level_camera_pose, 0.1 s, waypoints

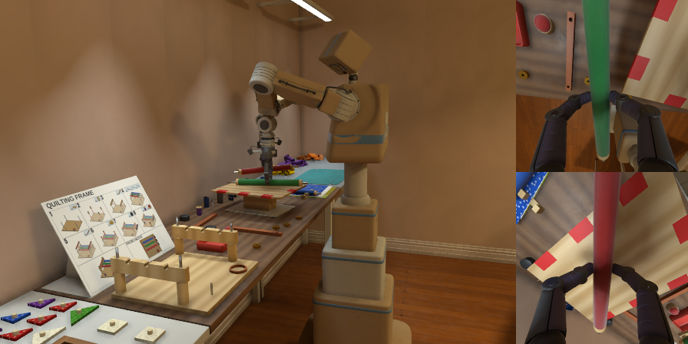R 27 356 2027, 0 100 1, 35 1 -94, 21, tips 0 -18 144, 0 19 146. L 34 356 1718, 0 100 0, 21 0 98, 21, tips 0 16 145, 0 -21 146. Base. Camera 548, -1 18 98, 100 3 0
R507589757500600501535501406021t500500500i500500500 L509589679500600500521500598021t500500500i500500500 B500500500

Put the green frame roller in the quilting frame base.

R507589757499600500536501407006t500535480i500447458 L508589680500600500521500598007t500465479i500554458 B500504503
